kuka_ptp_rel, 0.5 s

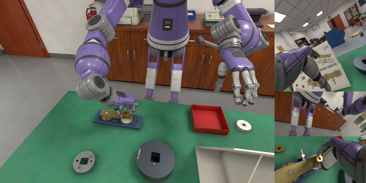R joints 87 17 -75 37 104 -91 -116, 521 -122 64, 0 0 -100, -67 74 0, 19, tips 15 29 124, 24 62 125, 6 64 125, -10 43 55. L joints 42 42 -27 128 3 -78 57, 531 217 227, 43 2 -90, -88 -22 -42, 96, tips 15 12 123, 21 -106 124, 4 -106 125, -13 -107 122. Torso joints 467. Base. Camera 912 40 534, -74 -20 -65, -22 97 -5

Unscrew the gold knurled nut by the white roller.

R: PTP_REL {A1 -1.03, A2 4.58, A3 -0.74, A4 7.16, A5 3.01, A6 5.85, A7 8.86}
R: GRIP(22.5)
R: SET_thumb({thumb_x -0.5, thumb_y -17.8, thumb_z 4.8})
R: SET_index({index_x 2.0, index_y 10.5, index_z 1.8})
R: SET_middle({middle_x 0.6, middle_y 11.7, middle_z 3.1})
L: PTP_REL {A1 -0.03, A2 -0.06, A3 -0.08, A4 -0.07, A5 -0.08, A6 0.02, A7 0.01}
